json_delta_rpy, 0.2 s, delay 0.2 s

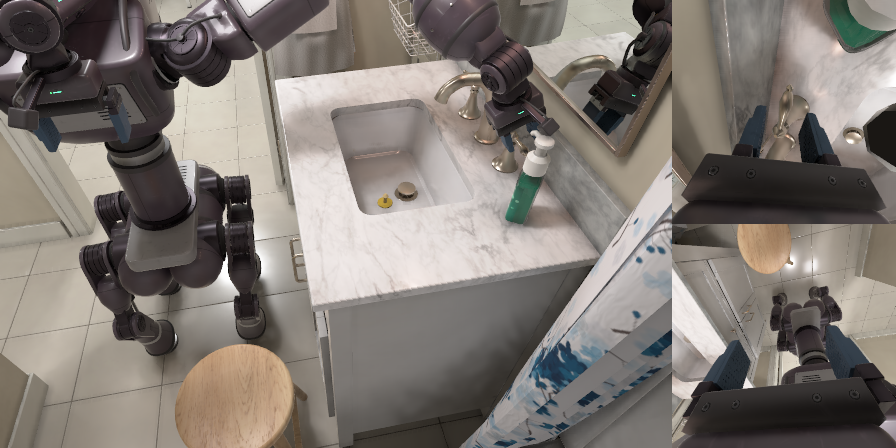R 450 89 1146, 0 0 -100, 0 -100 0, 94. L 395 856 980, 0 42 -91, 1 -91 -42, 43. Camera 1073 372 1539, -67 10 -73, 18 98 -3

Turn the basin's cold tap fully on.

{"left": {"position": {"x": -0.4, "y": 4.0, "z": -9.1}, "grip": 0.40}}
